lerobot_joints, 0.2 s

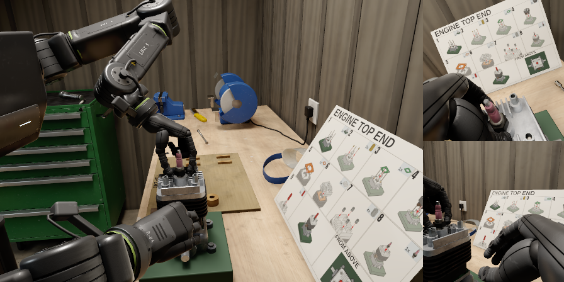R joints 36 55 -48 106 119 -35 -15, 481 -98 175, -18 76 -63, 79 49 36, 11, tips 13 27 105, 18 51 105, 3 51 105, -10 52 102, -23 53 92. L joints 112 28 -118 131 50 -77 144, 457 45 201, 17 -30 -94, -91 -42 -3, 16, tips 13 -19 105, 13 -60 106, 5 -36 62, -8 -34 55, -18 -32 50. Torso joints 811. Base. Camera 625 -479 462, -18 92 -35, 98 18 -4
{"right_j1.pos": 35.8, "right_j2.pos": 55.0, "right_j3.pos": -47.5, "right_j4.pos": 106.2, "right_j5.pos": 118.9, "right_j6.pos": -35.1, "right_j7.pos": -15.2, "right_grip.pos": 13, "right_thumb_x.pos": 12.7, "right_thumb_y.pos": 27.4, "right_thumb_z.pos": 104.5, "right_index_x.pos": 17.6, "right_index_y.pos": 50.9, "right_index_z.pos": 105.4, "right_middle_x.pos": 3.4, "right_middle_y.pos": 50.8, "right_middle_z.pos": 105.1, "right_ring_x.pos": -10.4, "right_ring_y.pos": 51.5, "right_ring_z.pos": 102.4, "right_little_x.pos": -23.2, "right_little_y.pos": 53.1, "right_little_z.pos": 91.6, "left_j1.pos": 111.7, "left_j2.pos": 28.5, "left_j3.pos": -117.9, "left_j4.pos": 131.4, "left_j5.pos": 50.0, "left_j6.pos": -77.3, "left_j7.pos": 143.8, "left_grip.pos": 20, "left_thumb_x.pos": 12.7, "left_thumb_y.pos": -19.5, "left_thumb_z.pos": 104.8, "left_index_x.pos": 12.9, "left_index_y.pos": -59.5, "left_index_z.pos": 105.7, "left_middle_x.pos": 5.2, "left_middle_y.pos": -36.2, "left_middle_z.pos": 62.1, "left_ring_x.pos": -8.1, "left_ring_y.pos": -33.9, "left_ring_z.pos": 55.2, "left_little_x.pos": -18.1, "left_little_y.pos": -32.5, "left_little_z.pos": 50.2, "t1.pos": 811.3, "forward.pos": 0.0, "left.pos": 0.0, "turn_left.pos": 0.0}

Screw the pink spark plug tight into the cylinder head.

{"right_j1.pos": 35.8, "right_j2.pos": 55.0, "right_j3.pos": -47.6, "right_j4.pos": 106.2, "right_j5.pos": 118.8, "right_j6.pos": -35.0, "right_j7.pos": -15.2, "right_grip.pos": 13, "right_thumb_x.pos": 12.7, "right_thumb_y.pos": 27.4, "right_thumb_z.pos": 104.6, "right_index_x.pos": 17.6, "right_index_y.pos": 51.5, "right_index_z.pos": 105.8, "right_middle_x.pos": 3.4, "right_middle_y.pos": 50.9, "right_middle_z.pos": 105.2, "right_ring_x.pos": -10.5, "right_ring_y.pos": 51.4, "right_ring_z.pos": 102.4, "right_little_x.pos": -23.1, "right_little_y.pos": 53.6, "right_little_z.pos": 91.7, "left_j1.pos": 112.0, "left_j2.pos": 28.7, "left_j3.pos": -118.4, "left_j4.pos": 131.6, "left_j5.pos": 49.7, "left_j6.pos": -76.5, "left_j7.pos": 143.6, "left_grip.pos": 13, "left_thumb_x.pos": 12.7, "left_thumb_y.pos": -24.5, "left_thumb_z.pos": 104.8, "left_index_x.pos": 12.9, "left_index_y.pos": -54.5, "left_index_z.pos": 105.7, "left_middle_x.pos": 5.1, "left_middle_y.pos": -36.2, "left_middle_z.pos": 62.6, "left_ring_x.pos": -8.8, "left_ring_y.pos": -33.8, "left_ring_z.pos": 55.2, "left_little_x.pos": -17.8, "left_little_y.pos": -32.8, "left_little_z.pos": 49.6, "t1.pos": 811.7, "forward.pos": 0.1, "left.pos": 0.0, "turn_left.pos": 0.0}
